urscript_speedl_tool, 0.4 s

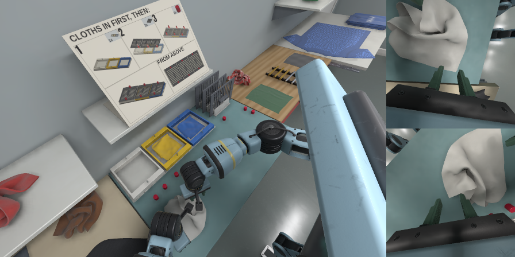R -50 757 260, 1 100 0, -91 1 -40, 43. L -116 757 112, 6 100 3, 61 -1 -79, 34. Base. Camera 821, -7 76 65, 100 9 0

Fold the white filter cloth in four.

speedl(in_tool([-0.001, -0.002, 0.009, 0.00, 0.00, -0.05]), a=5) # right
rq_move(155) # right
speedl(in_tool([0.000, 0.000, 0.008, 0.02, -0.01, 0.02]), a=5) # left
rq_move(176) # left
set_base([0.000, 0.000, 0.000])
